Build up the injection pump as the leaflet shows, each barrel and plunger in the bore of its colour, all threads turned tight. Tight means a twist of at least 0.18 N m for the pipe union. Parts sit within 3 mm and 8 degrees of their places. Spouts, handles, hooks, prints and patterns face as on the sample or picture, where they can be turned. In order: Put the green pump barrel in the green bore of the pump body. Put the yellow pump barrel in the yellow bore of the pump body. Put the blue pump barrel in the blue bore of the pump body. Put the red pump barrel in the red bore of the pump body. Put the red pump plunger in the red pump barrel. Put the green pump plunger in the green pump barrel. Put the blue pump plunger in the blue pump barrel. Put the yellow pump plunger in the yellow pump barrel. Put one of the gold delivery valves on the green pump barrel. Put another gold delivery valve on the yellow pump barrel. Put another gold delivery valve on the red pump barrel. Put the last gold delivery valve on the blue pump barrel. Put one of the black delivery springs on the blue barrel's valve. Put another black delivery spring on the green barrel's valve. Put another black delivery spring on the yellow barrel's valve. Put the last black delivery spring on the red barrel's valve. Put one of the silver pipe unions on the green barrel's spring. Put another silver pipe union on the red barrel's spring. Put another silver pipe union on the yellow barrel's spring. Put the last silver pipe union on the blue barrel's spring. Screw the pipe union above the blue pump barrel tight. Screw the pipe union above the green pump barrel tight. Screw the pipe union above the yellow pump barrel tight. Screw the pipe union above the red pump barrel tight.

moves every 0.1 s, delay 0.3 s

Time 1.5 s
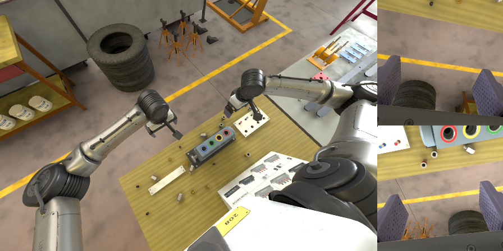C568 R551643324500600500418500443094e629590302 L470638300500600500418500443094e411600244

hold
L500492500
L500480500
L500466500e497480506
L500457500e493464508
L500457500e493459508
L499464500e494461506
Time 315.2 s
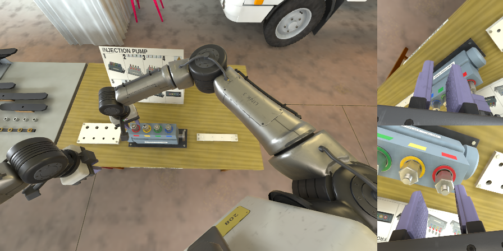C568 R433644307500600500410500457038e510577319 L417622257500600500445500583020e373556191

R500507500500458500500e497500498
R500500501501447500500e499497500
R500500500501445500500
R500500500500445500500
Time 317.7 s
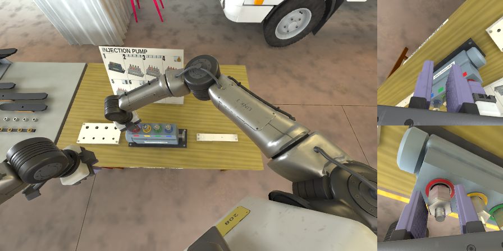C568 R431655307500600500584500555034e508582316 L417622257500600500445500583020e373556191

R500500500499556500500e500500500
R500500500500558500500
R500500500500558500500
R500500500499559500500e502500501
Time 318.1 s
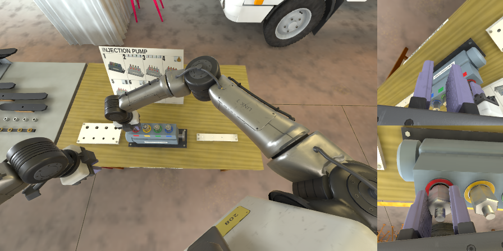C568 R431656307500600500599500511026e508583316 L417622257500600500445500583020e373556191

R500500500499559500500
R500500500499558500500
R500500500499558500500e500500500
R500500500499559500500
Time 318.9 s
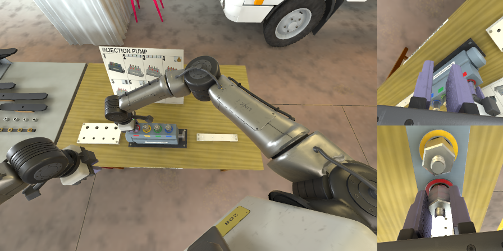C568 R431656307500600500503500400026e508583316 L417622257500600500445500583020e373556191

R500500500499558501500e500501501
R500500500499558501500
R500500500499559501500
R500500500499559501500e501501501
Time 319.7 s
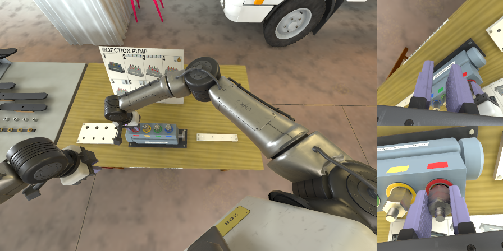C568 R431656307500600500400500505026e508583316 L417622257500600500445500583020e373556191

R500500500500536501500
hold
hold
R500500500500500501500
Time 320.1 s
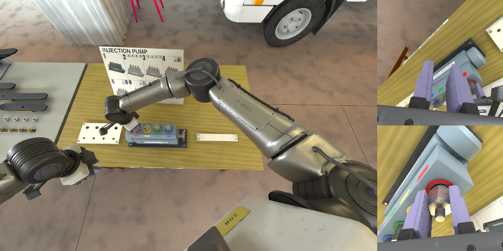C568 R431656307500600500432500574026e508584316 L417622257500600500445500583020e373556191

R500500500500500501512
hold
R500500500500498501500
R500500500500495501500
R500500500500489500500
R500500500500472500500
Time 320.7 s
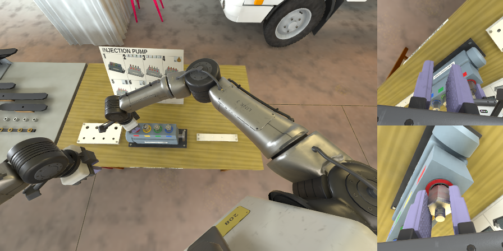C568 R431656307500600500436500577027e508585316 L417622257500600500445500583020e373556191

R500500500500455500500e499497500
R500500500500446500500
R500500501500445500500
R500500500500444500500e499498500
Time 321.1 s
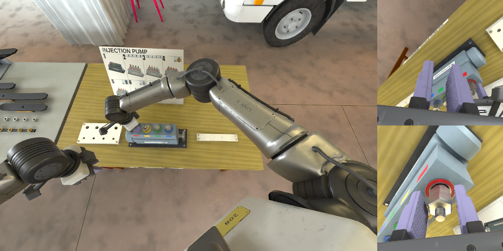C568 R431656307500600500423500563038e509585316 L417622257500600500445500583020e373556191

R500500500500444500500
R499499500500444501500
R500500500500444500500e500499500
R501500500501444500500
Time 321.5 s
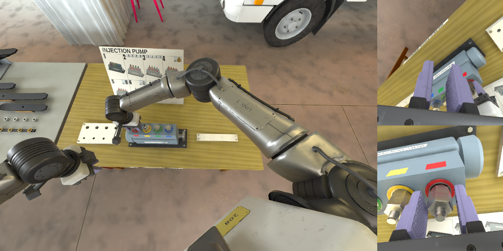C568 R431656307500600500400500492038e508584316 L417622257500600500445500583020e373556191

R500500500501444500500
R500500500500444500500e500498500
R500500500500444500500
R500500500500444500500
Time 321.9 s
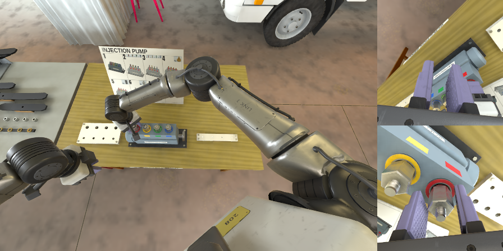C568 R431656307500600500436500423038e508583316 L417622257500600500445500583020e373556191

R500500500500444500500e500499500
R500500500500444500500
R500500500501444501500
R500500500501443501500e499498500
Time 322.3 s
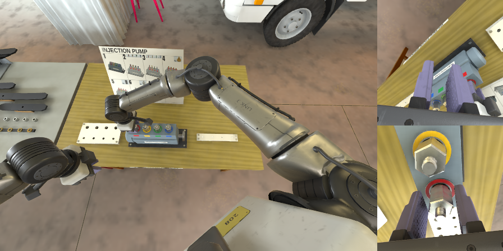C568 R431656307500600500510500400038e508583316 L417622257500600500445500583020e373556191

R500500500500444500500
R499500500500444500500
R500501500500444500500e499499500
R500500500501444500500
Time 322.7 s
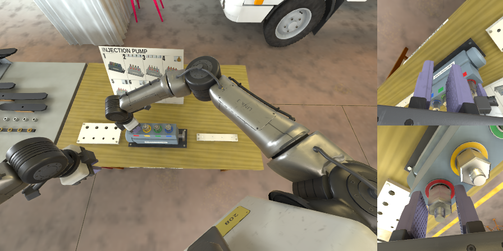C568 R431656307500600500571500430038e508583317 L417622257500600500445500583020e373555191

R500499500501444500500
R499499500500444501500
R500500500500444500500e500498500
R501500500500444500500
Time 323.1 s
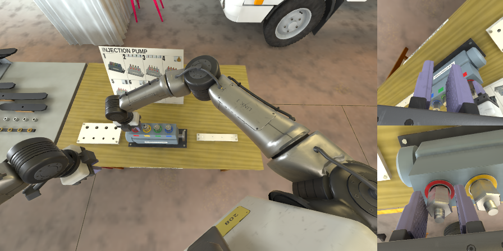C568 R431656307500600500599500512038e508582316 L417622257500600500445500583020e373556191

R500500500500447500500
R500501500500466500500
R500500500500486500500
hold
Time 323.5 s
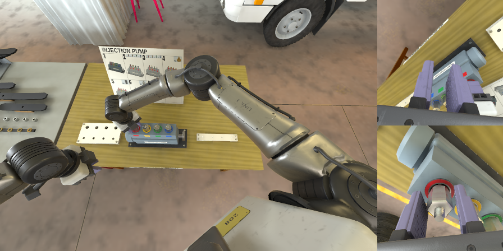C568 R431656307500600500561500579038e508582316 L417622257500600500445500583020e373556191

hold
R500500500501501501462
R500500500501502501500
R500500500500505500500
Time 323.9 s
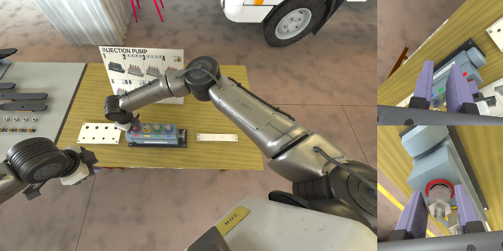C568 R431656307500600500534500594038e508583316 L417622257500600500445500583020e373556191

R500500500500511500500e499497500
R500500500500528500500
R500500500500545500500
R500500500500554500500e501500500
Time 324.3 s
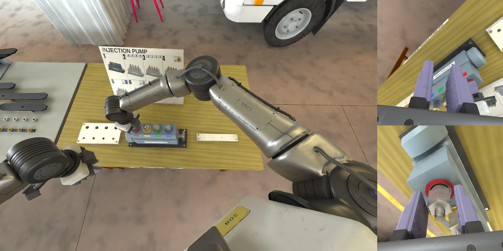C568 R431656307499600500537500593032e508583316 L417622257500600500445500583020e373556191

R500500500499556500500
R500500500499556500500e500499500
R500500500499556500500
R500500500499556501500
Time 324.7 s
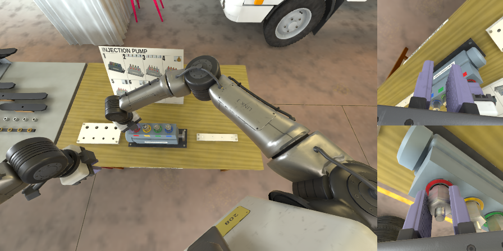C568 R431656307500600501580500560026e508582316 L417622257500600500445500583020e373556191

R500500500499556501500e502500501
R500500500499556501500
R500500500499556501500
R500500500499556501500e503501501
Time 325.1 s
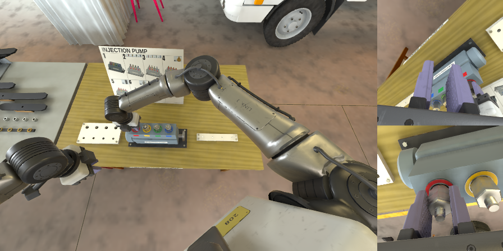C568 R431656307500600501600500495026e508582316 L417622257500600500445500583020e373556191

R500500500499556501500
R500500500499556501500e501499501
R500500500499556502500
R500500500500556502500
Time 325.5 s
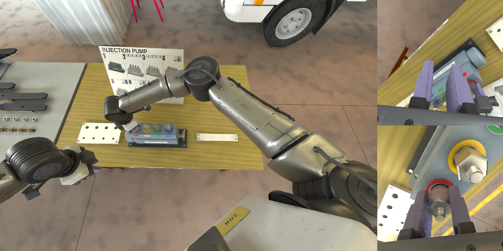C568 R431656307501600501559500419026e508583316 L417622257500600500445500583020e373556191

R500500500500556501500e503501501
R500500500500556501500
R500500500500556501500e502499501
R500500500500556501500
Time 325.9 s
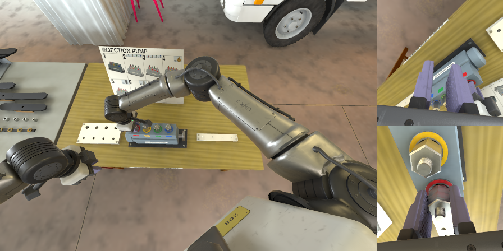C568 R431656307500600500484500401026e508583316 L417622257500600500445500583020e373556191

R500500500500556501500
R500500500500556501500e502501501
R500500500500557501500
R500500500500556501500e501500501
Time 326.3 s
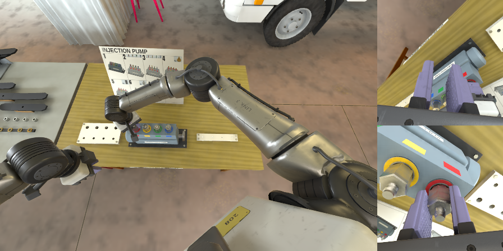C568 R431656307501600500418501442026e508584316 L417622257500600500445500583020e373556191

R500500500500556501500
R500500500500556501500e501500501
R500500500500553501500
R500500500500534501500
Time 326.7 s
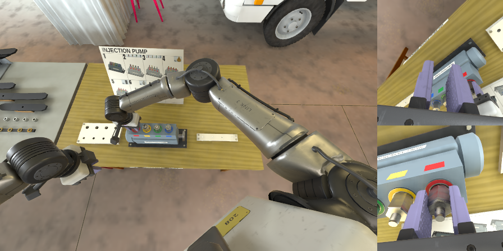C568 R431656307500600500402500518026e508584316 L417622257500600500445500583020e373556191

R500500500500514501500
hold
hold
R500500500500499501512
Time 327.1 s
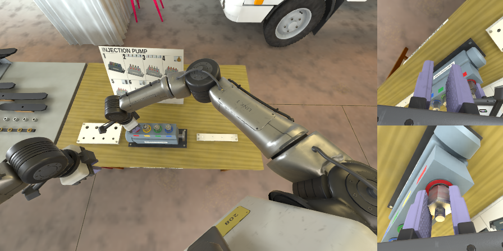C568 R431656307500600500435500576026e509585316 L417622257500600500445500583020e373556191

R500500500500498501500
R500500500500495501500
R500500500500489501500
R500500500501472501500
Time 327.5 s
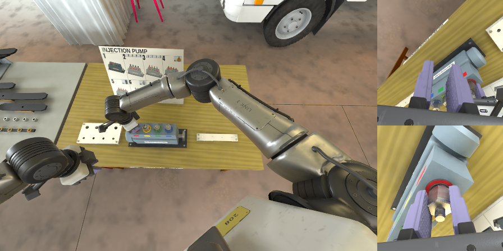C568 R431656307500600500436500577026e509585316 L417622257500600500445500583020e373556191

R500500500501456500500e499496500
R500500500500446500500
R499500501500444500500
R500500500500444500500e500498500
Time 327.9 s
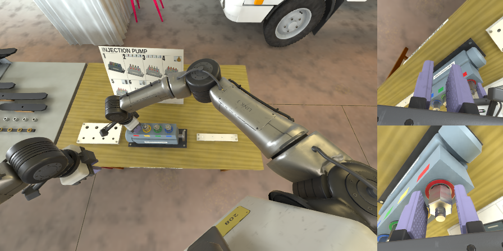C568 R431656307500600500418499557038e509585316 L417622257500600500445500583020e373556191

R500500500501444500500
R500500500501444500500
R500501500500444500500e499498500
R500500500500444500500
